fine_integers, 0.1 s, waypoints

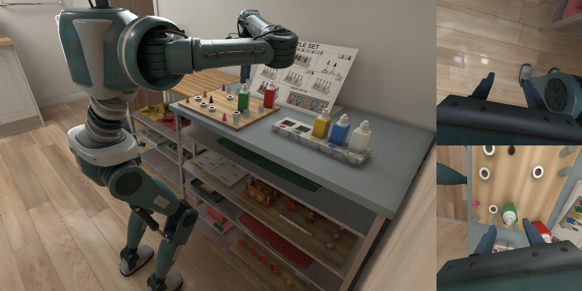R 462 -185 1020, 0 0 -100, 91 42 0, 56. L 144 290 462, -1 0 -100, -1 -100 0, 61. Base. Camera -311 -790 1309, 61 59 -53, 70 -71 1
46189,-18517,102020,-16865,-26475,61,5585,14375,28988,46208,31367,-126,-187,6136,0,0,0

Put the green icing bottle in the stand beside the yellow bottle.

46189,-18517,101620,-16974,-26409,75,5585,14338,28935,46217,31413,21,6,6136,71,53,-6
